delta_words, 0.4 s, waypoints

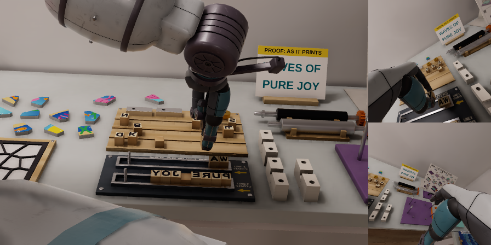R 384 189 651, 0 100 0, 37 0 93, 119, tips 21 -14 152, 30 130 154, 6 130 155. L 63 431 817, -1 100 1, 13 1 -99, 7, tips 21 -39 153, 24 -76 155, 9 -55 79. Camera 502, 2 45 90, 100 -5 0

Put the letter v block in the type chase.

R right 0 L left 3 down 10 near 16 cw 10 close 7t501487496i502512496m500500500
